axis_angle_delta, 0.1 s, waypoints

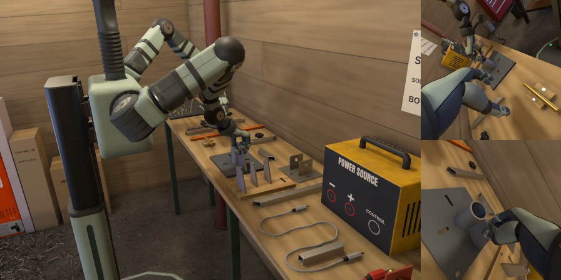R 445 -53 70, 7 -1 -100, 97 23 7, 1, tips 14 37 103, 18 52 105, 4 49 103, -8 34 56. L 464 198 126, 0 0 -100, 7 100 0, 66, tips 13 0 105, 20 -79 105, 5 -79 106, -8 -34 55. Base. Camera -7 -1084 572, 29 88 -37, 94 -33 -6

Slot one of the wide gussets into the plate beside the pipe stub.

right position: 0.0 0.0 -0.4; rotation: 0.01 0.92 -0.40 0.8; gripper: 0.0; thumb: 0.0 1.5 -0.7; index: 0.0 -0.6 -0.2; middle: 0.0 -0.7 -0.3; ring: 0.0 0.0 0.0
left position: 0.0 0.0 0.0; rotation: -0.06 0.90 0.43 0.1; gripper: 6.7; thumb: 0.0 0.1 0.0; index: 0.0 0.0 0.0; middle: 0.0 0.0 0.0; ring: 0.0 -0.1 -0.1
base: 0.0 0.0 0.0
